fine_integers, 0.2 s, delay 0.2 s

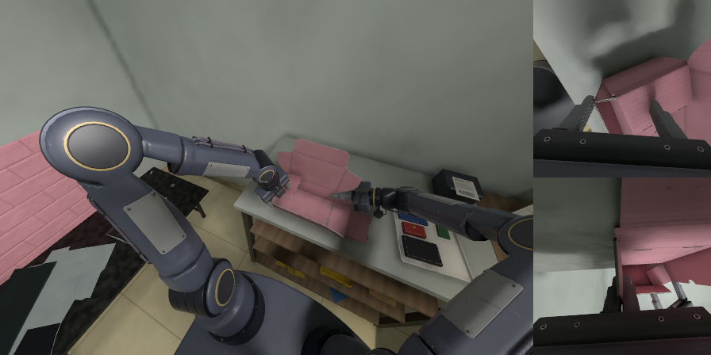R 538 -28 50, 1 91 -42, -100 0 -2, 3. L 415 164 81, 35 -14 -93, 85 -37 37, 81. Base. Camera 43 34 619, 60 29 -75, 43 -90 0
53755,-2791,5048,-15325,15070,9519,251,41545,16413,8084,23514,15345,3057,8121,0,0,0

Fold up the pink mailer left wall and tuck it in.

53372,-2380,4878,-15531,14922,9701,0,41877,15658,7132,25658,13185,1771,8027,3,1,0
